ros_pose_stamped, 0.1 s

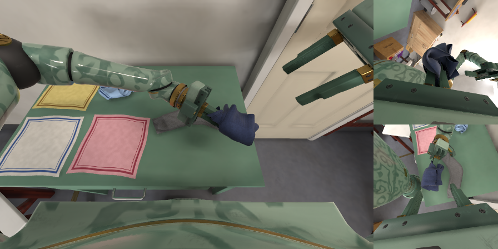R 354 -205 1117, 3 56 -83, 100 -5 0, 70. L 343 -99 985, -53 -84 -14, 34 -35 87, 6. Base. Head 0 60. Camera 154 0 1303, 50 0 -87, 0 -100 0
right_pose: {position: {x: 0.3537, y: -0.2045, z: 1.1166}, orientation: {x: -0.691, y: -0.660, z: -0.213, w: 0.204}}
right_gripper: {position: 0.0699}
left_pose: {position: {x: 0.3426, y: -0.0992, z: 0.9847}, orientation: {x: 0.753, y: -0.024, z: -0.331, w: 0.568}}
left_gripper: {position: 0.0056}
base: {forward: 0.0000, left: 0.0000, turn_left: 0.000}
head: {pan: 0.001, tilt: 1.047}

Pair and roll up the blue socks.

right_pose: {position: {x: 0.3537, y: -0.2046, z: 1.1166}, orientation: {x: -0.691, y: -0.660, z: -0.213, w: 0.204}}
left_pose: {position: {x: 0.3420, y: -0.0986, z: 0.9827}, orientation: {x: 0.752, y: -0.056, z: -0.330, w: 0.568}}
left_gripper: {position: 0.0000}
base: {forward: 0.0001, left: 0.0000, turn_left: 0.000}
